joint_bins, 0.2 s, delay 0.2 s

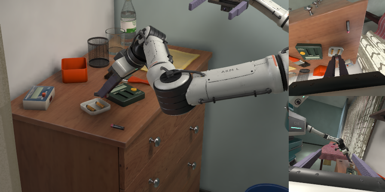R joints 32 45 -2 86 -50 91 -66, 468 -225 278, 5 100 -7, 100 -4 6, 128. L joints 72 23 -76 81 39 -72 57, 677 101 75, 64 -1 -77, 6 100 3, 13. Torso joints 324. Camera -57 1214 728, 42 -79 -45, -88 -47 0

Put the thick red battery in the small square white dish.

128 128 128 128 128 128 128 255 127 128 132 111 154 142 85 16 128
